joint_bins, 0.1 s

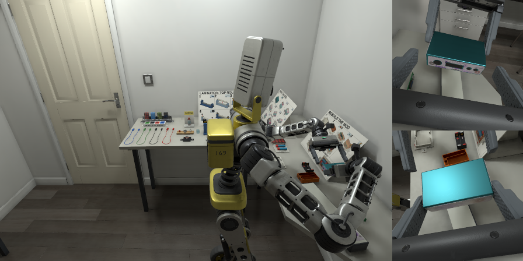R joints 59 51 -55 110 104 -64 135, 431 -80 246, 6 77 -64, 100 0 9, 90. L joints 40 27 -35 108 -91 68 -42, 428 -17 259, 4 -91 -42, -100 0 -9, 108. Torso joints 470. Base. Camera -112 -899 868, -6 89 -45, 100 4 -4

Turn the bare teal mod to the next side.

128 128 128 128 128 128 128 116 128 125 125 126 125 126 128 251 128 128 128 128
